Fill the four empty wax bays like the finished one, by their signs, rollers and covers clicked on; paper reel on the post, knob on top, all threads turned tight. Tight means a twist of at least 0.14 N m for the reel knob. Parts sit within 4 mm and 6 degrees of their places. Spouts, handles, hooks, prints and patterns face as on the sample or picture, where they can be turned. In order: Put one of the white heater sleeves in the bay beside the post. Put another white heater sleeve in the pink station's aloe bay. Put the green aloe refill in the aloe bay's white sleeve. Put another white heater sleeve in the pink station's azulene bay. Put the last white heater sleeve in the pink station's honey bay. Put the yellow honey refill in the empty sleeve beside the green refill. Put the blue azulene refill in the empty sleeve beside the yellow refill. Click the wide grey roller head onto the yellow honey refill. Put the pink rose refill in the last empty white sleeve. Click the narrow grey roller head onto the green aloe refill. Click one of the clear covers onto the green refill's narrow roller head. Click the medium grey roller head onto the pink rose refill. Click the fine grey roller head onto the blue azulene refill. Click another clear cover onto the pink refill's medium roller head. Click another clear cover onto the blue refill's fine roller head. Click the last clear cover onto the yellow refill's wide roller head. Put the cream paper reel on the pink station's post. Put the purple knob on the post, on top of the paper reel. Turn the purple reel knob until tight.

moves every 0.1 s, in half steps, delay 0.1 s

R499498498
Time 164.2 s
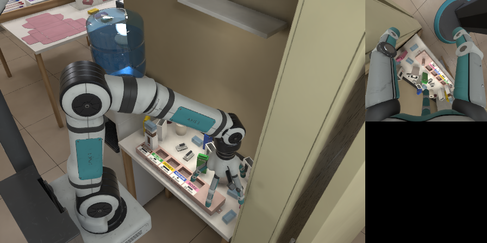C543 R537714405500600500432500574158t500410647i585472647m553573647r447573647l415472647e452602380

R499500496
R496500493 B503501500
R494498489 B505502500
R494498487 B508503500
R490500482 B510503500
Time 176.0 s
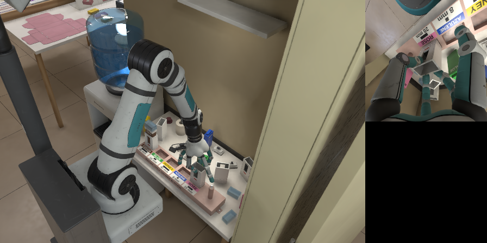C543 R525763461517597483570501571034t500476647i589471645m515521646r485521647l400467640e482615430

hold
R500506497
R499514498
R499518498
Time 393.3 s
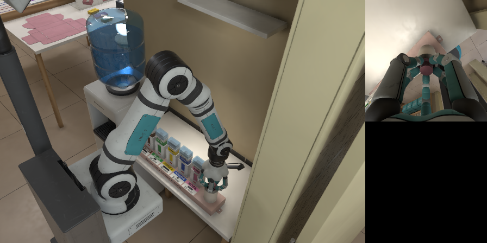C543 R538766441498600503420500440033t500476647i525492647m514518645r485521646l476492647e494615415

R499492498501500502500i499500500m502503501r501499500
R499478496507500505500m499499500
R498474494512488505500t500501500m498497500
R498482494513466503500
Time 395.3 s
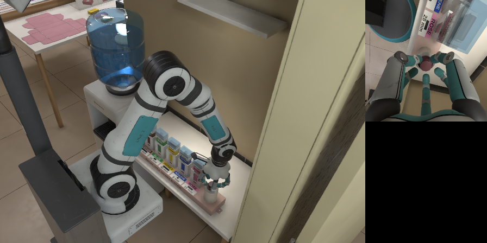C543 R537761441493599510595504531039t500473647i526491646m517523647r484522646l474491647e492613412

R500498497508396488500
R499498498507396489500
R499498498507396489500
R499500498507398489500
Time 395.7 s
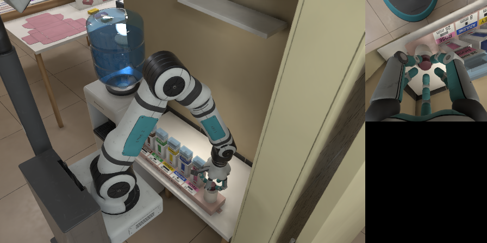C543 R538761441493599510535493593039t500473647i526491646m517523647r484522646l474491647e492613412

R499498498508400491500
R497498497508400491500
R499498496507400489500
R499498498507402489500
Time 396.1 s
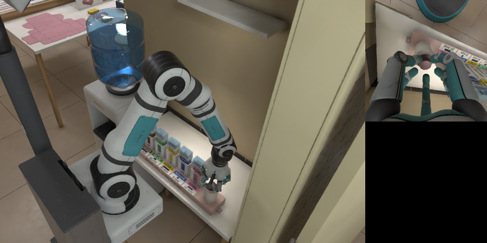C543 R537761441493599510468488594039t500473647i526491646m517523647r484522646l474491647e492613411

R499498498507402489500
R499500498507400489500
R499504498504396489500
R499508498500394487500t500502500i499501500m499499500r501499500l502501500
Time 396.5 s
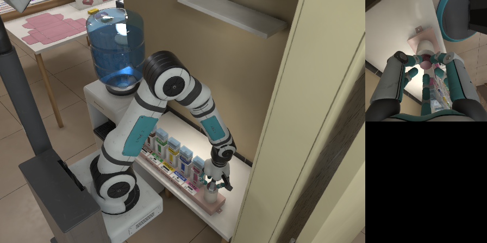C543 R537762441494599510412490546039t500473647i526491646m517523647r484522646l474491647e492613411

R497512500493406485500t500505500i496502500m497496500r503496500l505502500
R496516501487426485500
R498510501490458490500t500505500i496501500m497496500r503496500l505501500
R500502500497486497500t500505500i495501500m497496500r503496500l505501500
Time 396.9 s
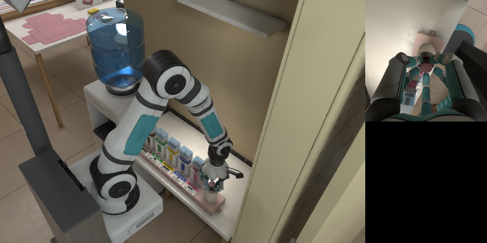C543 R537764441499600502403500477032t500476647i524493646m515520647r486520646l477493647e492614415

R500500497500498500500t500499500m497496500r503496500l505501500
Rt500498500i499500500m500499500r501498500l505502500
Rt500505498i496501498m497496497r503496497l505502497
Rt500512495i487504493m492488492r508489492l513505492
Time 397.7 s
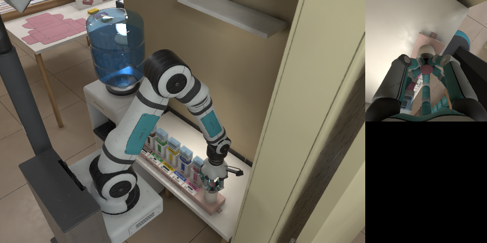C543 R537765441500600500402500479024t500480646i519493646m512516646r488516646l482494646e493615416

R499496498500588500500t500516492i480508488m487482488r513482488l521507487
R499496498500596500500t500516491m487482487r513482487
R497496497500600500500
R497496497500604500500
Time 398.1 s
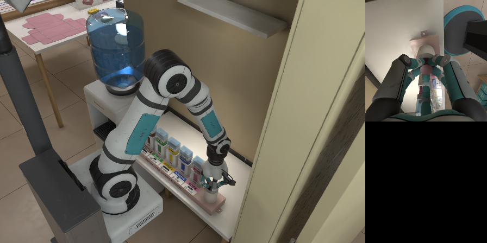C543 R537765441500600500409500540024t500481646i519494646m512516646r488516646l482494646e493615416

R499496498500604500500
R499496498500604500500
R499496498500604500500
R499496498500604500500
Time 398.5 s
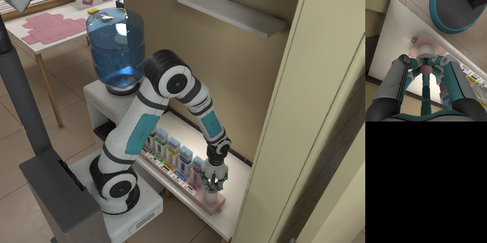C543 R538766441500600500464500593023t500481646i519494646m512516646r488516646l482494646e493615416

R497496500500604500500
R497496500500602500500
R499496498500602500500
R499496498502604499500
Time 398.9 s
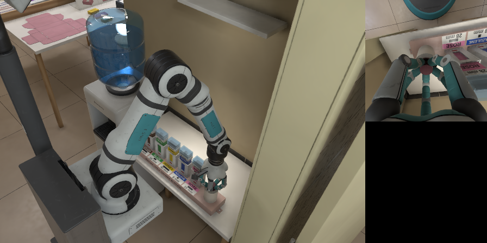C543 R537766441500600499550501587023t500481646i519494646m512516646r488516646l482494646e493615416

R499496498502604499500
R499496498500604500500
R499496498500604500500
R499496498500604500500
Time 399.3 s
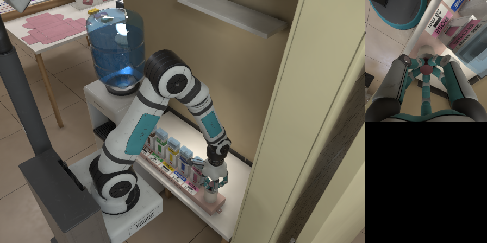C543 R537766441500600500594500534023t500481646i519494646m512516646r489516646l482495646e493615416

R499496498500604500500
R499496498500604500500
R499496498502604499500
R499496498502602499500
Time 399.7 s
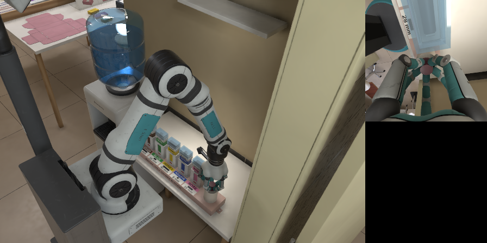C543 R537766441499600500590501457023t500481646i519494646m512516646r489516646l482495646e493615416

R499496498500602500500
R499496498500604500500m486482487r512481487
R499496498500604500500
R499496498500604500500
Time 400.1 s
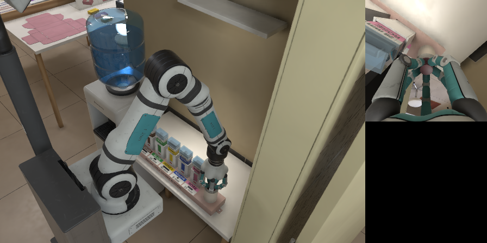C543 R537766441500600500533501406023t500481646i519494646m512516646r489516646l482495646e493615416

R499496498500604500500
R499496498500602500500t500514492i483506490m488485489r511484489l518505490
R499496498500592500500t500506497i493503496m495493496r505493496l508502496
R499496498500578500500t500499500i500500501m500500501r500500501l500501500
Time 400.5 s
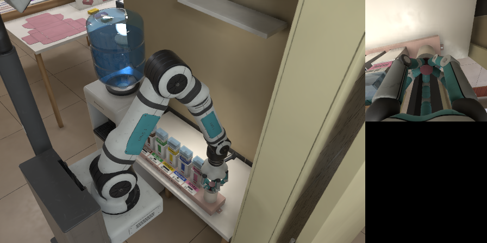C543 R537766441500600501456501410023t500481646i519494646m511517646r489516646l482494646e493615416

R499496498500550500500i501500500m500501500r499500500l499500500
Rr499500500
Rt500500499i500500499m500500499r499500499l500500499
R499498498500500500500t500498499i501500499m501501499r499501499l499499499
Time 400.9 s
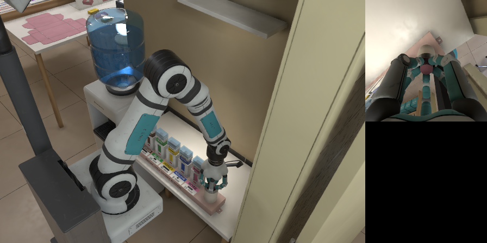C543 R537765441500600501425501433028t500479647i521493647m513518647r488518647l480494647e493614415

Rt500494499i505499499m503504499r497504499l494498499
Rt500494500i506498500m503505500r497504500l493497500
Rm502504500l495498500
R501490494505500503500t500499501i501499501m501501501l498499501
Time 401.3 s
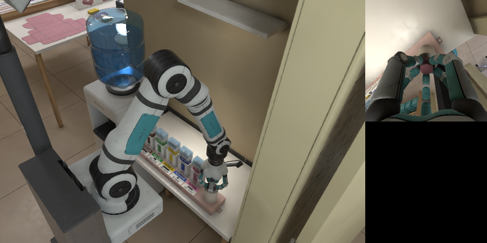C543 R537765441500600501425501433036t500474646i525492646m515521646r485520646l476493646e493614416

R501482494513498510500
R501482494515482509500
R502486496514458504500
R499492498510434500500
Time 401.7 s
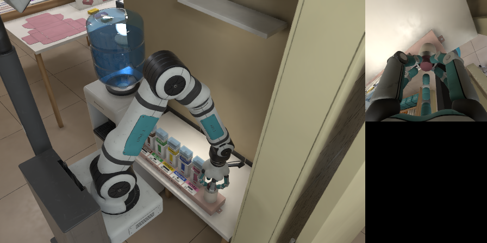C543 R537763441495600508429502429039t500473647i526491647m516522647r484522646l474492647e493613412

R499496498508416494500
R499498498507404489500
R499498498507400489500
R499500498507398489500
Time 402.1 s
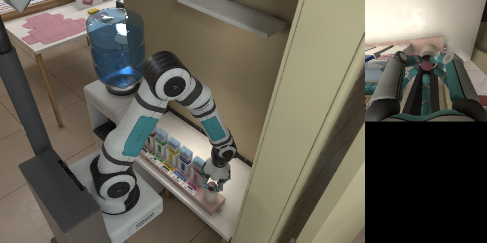C543 R537762441493599510482509402038t500473647i526491647m516522647r484522646l474492647e493613411

R500500497508396491500
R499498498508396491500
R499498498507398489500
R497498497507398489500
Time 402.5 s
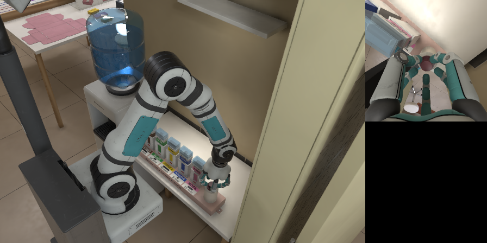C543 R538762441493599510557513419038t500473647i526491647m516522647r484522646l474492647e493613412

R497498497508398491500
R500498497508398491500
R500498497507398489500
R499498498507398489500
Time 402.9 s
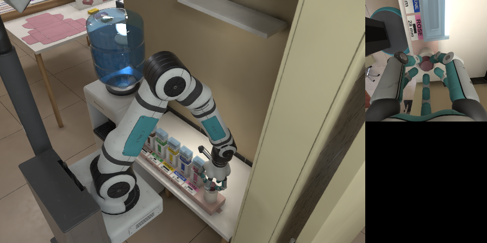C543 R537762441492599510598509484038t500473647i526491647m516522647r484522646l474492647e493613412

R499498498508398491500
R499500498508396491500
R499500498508396488500
R499498498508398488500
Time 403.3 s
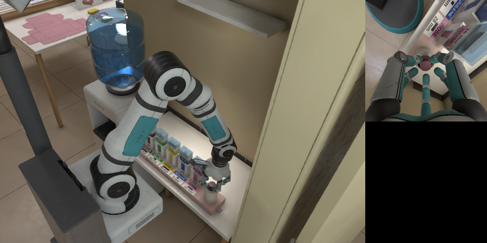C543 R537762441493599510581500559038t500473647i526491647m516522647r484522646l474492647e493613412

R499498498507398489500
R500498497507398489500
R499498498507398489500
R497498497507398489500
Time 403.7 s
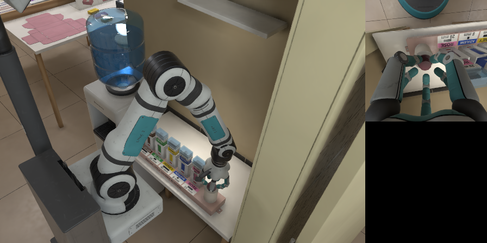C543 R538762441494599510515491598038t500473647i526491647m516522647r484522646l474492647e493613412

R499498498508398491500
R500498497508398491500
R500500497507396489500
R497500497507396489500
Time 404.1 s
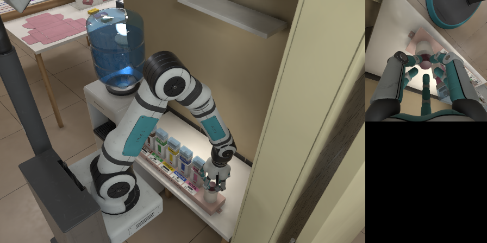C543 R538762441493599510441488580038t500473647i526491647m516522647r484522646l474492647e493613411

R497500500504396489500
R499504498501394486500t500501500m499499500l501500500
R499512498496404485500t500504500i496502500m497496500r502497500l504501500
R497518500489418486500t500505500i495502500m497495500l505502500
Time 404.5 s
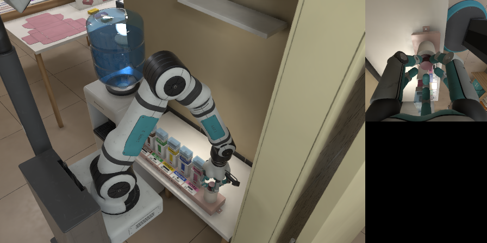C543 R537762441495600508401494512038t500473647i526491647m516522647r484522646l474492647e493613412

R497512503490448490500t500505500m497495500r503496500l505502500
R498504501496480495500t500505500i495502500m496495500r503496500l505502500
Rt500505500i497501500m498497500r503496500l505502500
Rt500500499i499500500m499499499r503496500l506502500
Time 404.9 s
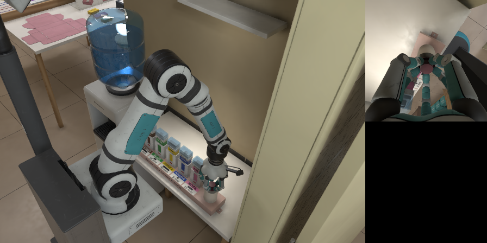C543 R537765441500600500404500471028t500478647i522493647m513518648r487518647l479493647e493614416

Rt500503498i496501498m497495497r501498498l504501498
Rt500509495i488504494m492488493r506491494l512503493
Rt500515492i480506488m487482488r511485489l519506488
Rt500513494i482505491m489484490r509488492l516505491
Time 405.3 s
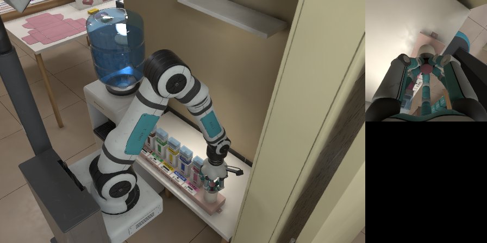C543 R537765441500600501404500471025t500479646i521494647m512517647r488516646l481494647e493614416

R499498498500506500500i483505491
R499498498500528500500
R499498498500552500500
R497498497500574500500m488485490r508487492l516504491
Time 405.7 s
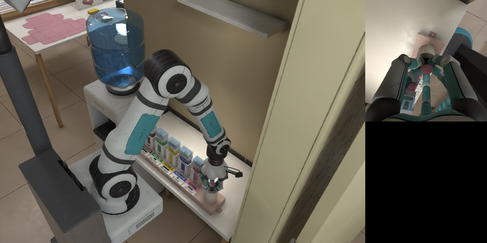C543 R537765441500600500401500486024t500480646i520493646m512516647r489517646l481495647e493615416

R497498497500590500500
R499498498500598500500t500514493i482507490m487483489r509485491l519505489
R499498498500602500500t500516492i479508488m486481487r511483489l521506487
R497498497500604500500t500516491i478508487m485481486r511483488l522506486
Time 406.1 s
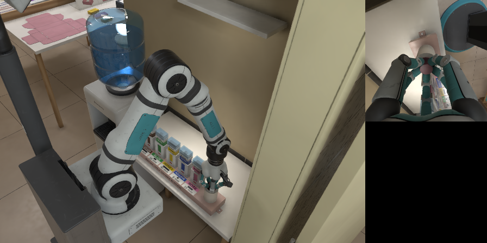C543 R537766441501600500420500561024t500480646i519493646m512516647r489516646l481494647e493615416

R497498497500604500500
R499498498500604500500t500516491
R499496498500604500500
R499496498500604500500
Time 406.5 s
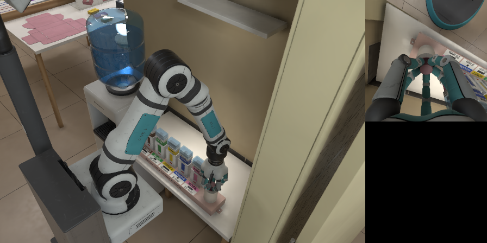C543 R538766441501600500488501599024t500480646i519493646m512516647r489516646l481494646e493615416

R499498498501604502500
R499498498501602502500
R499496498500602500500
R497496500500604500500
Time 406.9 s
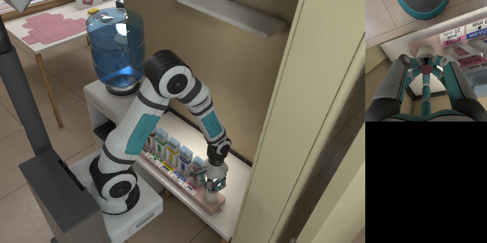C543 R538766441500600500553500585023t500480646i519493646m512516647r489516646l482494646e493615416

R497498500500604500500i479509487r511482488l522505486
R499498498500604500500
R499496498500604500500
R499496498500604500500
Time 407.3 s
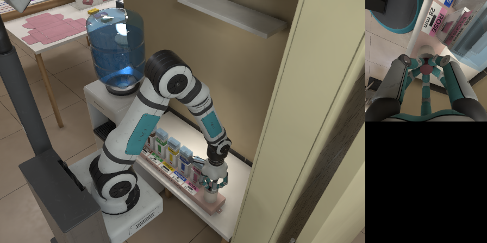C543 R537766441499600500598501521023t500480646i519494646m511516647r488516646l482494646e493615416

R499498498500604500500
R499498498500604500500
R499496498500604500500
R499496498500604500500
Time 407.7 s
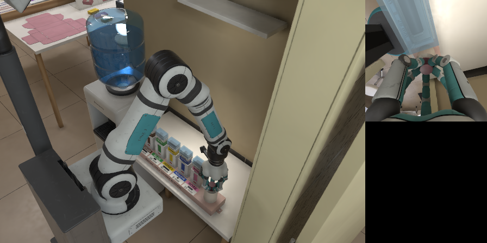C543 R537766441499600500583501445024t500480646i519494646m511516647r488516646l482494646e493615416

R499498498499602498500
R499498498499602498500
R499496498502604499500
R499496498502604499500
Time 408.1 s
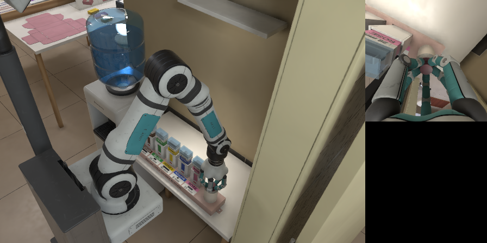C543 R537766441500600500510500400024t500480646i519494646m511516647r488516646l482494646e493615416

R499498498500604500500
R499498498500602500500t500512494i484506491m490485490r509487492l517505490
R499496498500590500500t500504498i494502497m496495497r503495497l506502497
R499496498500574500500t500499500i501500500m500501500r499500500l500499500
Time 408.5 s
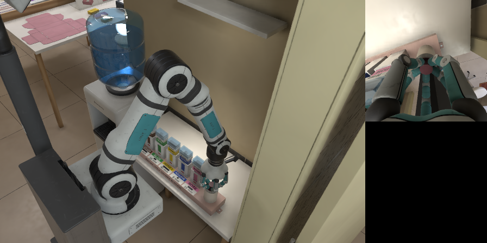C543 R537766441500600500439500420024t500480646i520493646m512516647r489516646l481494646e493615416

R499498498500544500500r499500500l500499500
Rt500499500m500501500r499500500l500499500
Ri500500499r499500499l499500499
Rt500498499i502500499m501502499r498502499l497499499
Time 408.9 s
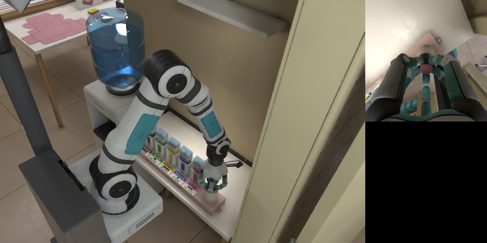C543 R537766441500600500425500434028t500478647i521493647m513518647r487517646l480493647e493615416

Rt500494499i505499499m504506499r496505500l494498499
Ri506499500m504505499
Rt500497501i504499501m503503500r498503501l496499501
R500492497505500503500t500499501i501499501m501501500
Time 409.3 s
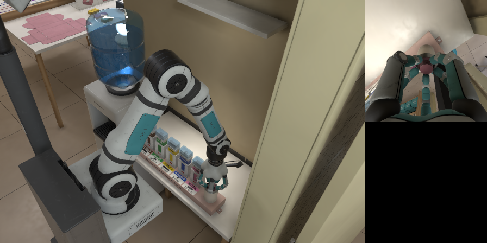C543 R537766441500600500425500434039t500472646i526492646m516522646r484522646l475492646e493615416

R502484496512500508500
R501480494515488509500
R499484496512464505500
R500492497510440500500
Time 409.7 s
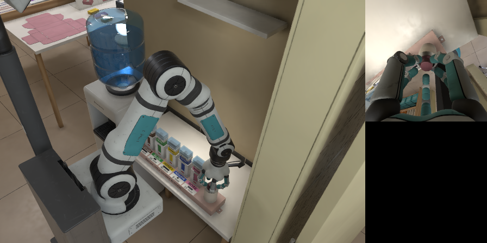C543 R537763441495600508430502428039t500472647i526491647m516523646r484522646l473492647e493614413

R502496499509422495500
R499498498506408492500
R497498497508400491500
R497498497508398491500
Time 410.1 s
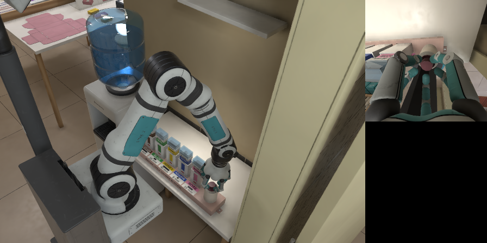C543 R537762441493599510486509401039t500472647i526491647m516523646r484522646l473492647e493613412

R499498498507398489500
R499500498507396489500
R499500498508396491500
R500498497508398491500
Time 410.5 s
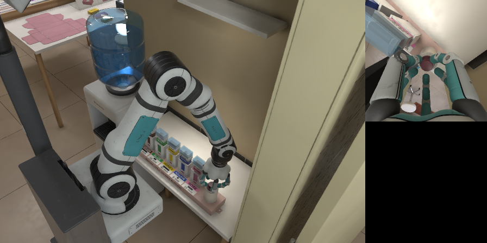C543 R537762441493599510568512428039t500472647i526491647m516523646r484522646l473492647e493614412

R500498497507398489500
R499498498508398488500
R499498498508398491500
R497498497508398491500
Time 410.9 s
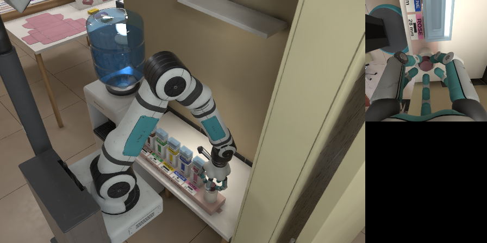C543 R537762441493599510599508488039t500472647i526491647m516523646r484522646l473492647e493614412

R499498498507398489500
R499498498507398489500
R499498498508396491500
R500500497508396491500
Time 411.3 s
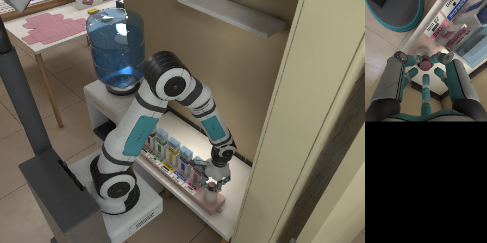C543 R537762441493599510572499569039t500472647i526491647m516523646r484522646l473492647e493614412

R500500497507398489500
R499498498507398489500
R497498497507398489500
R497498497508398488500
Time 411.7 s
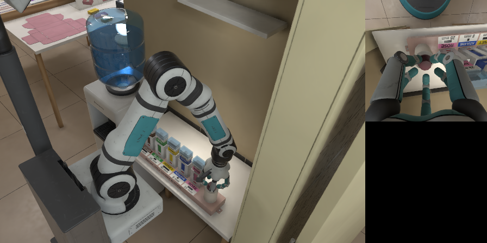C543 R538762441493599509511491599039t500472647i526491647m516523646r484522646l473492647e493614412

R499498498508396491500
R499498498508396491500
R500498497507398489500
R500498497507398489500
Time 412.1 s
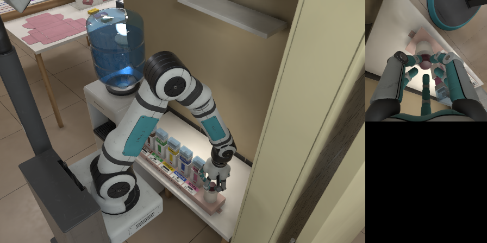C543 R537762441493599510437488577039t500472647i526491647m516523646r484522646l473492647e493614412

R499500498507396489500
R497504500503394487500
R497510500497400487500t500504500i497501500m498498500r502498500l504501500
R497516500490414485500t500506500i495502500m497496500r503496500l505501500
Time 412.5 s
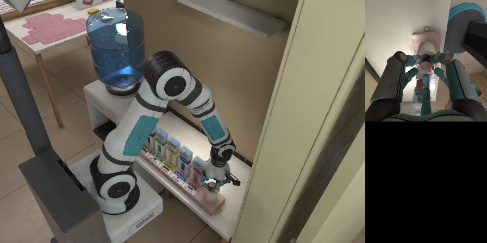C543 R537763441495600506400495500039t500473647i526491647m516522646r484522646l474492647e493614413

R497516500490438488500i495502500l505502500
R497508500493470495500t500506500i495502500m497496500r503496500l506502500
Rt500506500i494502500m497496500r503496500l506502500
Rt500500499i499500499m497496500r503496500l506502499
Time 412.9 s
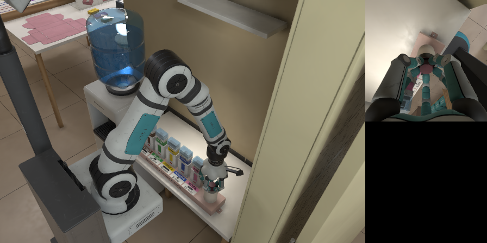C543 R537766441500600500404500471028t500478647i521493647m513518647r487518647l479494647e493615416

Rt500503499i497501499m499499500r501499500l503501499
Rt500509495i489503494m495493495r505493495l510503494
Rt500515493i481506490m490487491r510487491l518505490
R499498498502512499500t500515492i481506489m490486490r510486490l518506489
R499498498502534499500t500516492i480507489m489485490r511485490l520506489
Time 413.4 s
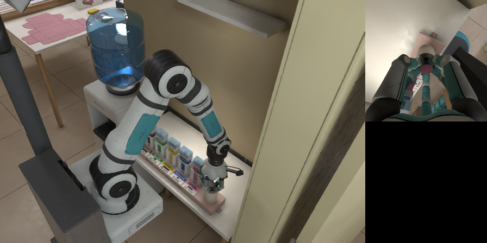C543 R537766441500600500404500471025t500480647i520494647m512517646r488516646l481494647e493615416

R499496498500556500500t500517491i478507487m488483488r512483488l521506487
R499496498500578500500i477507486m488483488l522507486
R499496498500592500500
R499496498500600500500
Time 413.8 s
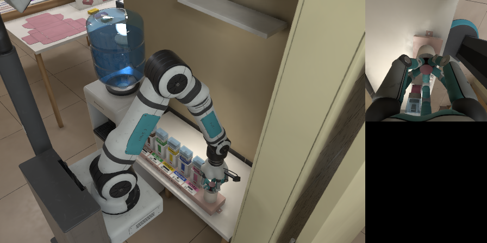C543 R537766441500600500401500511024t500480647i519494647m512517646r488516646l482494647e493615416

R499496498500602500500
R499496498500602500500
R499496498500604500500
R499496498500604500500
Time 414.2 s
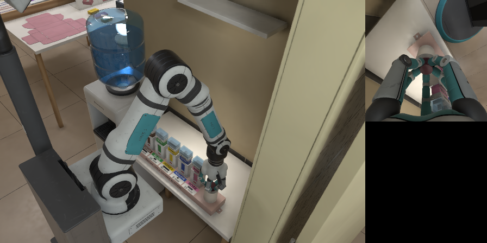C543 R537766441500600500437500577024t500480647i519494646m512517646r488516646l481494647e493615416

R499496498500604500500
R499496498500604500500
R499496498500602500500
R499496498500602500500
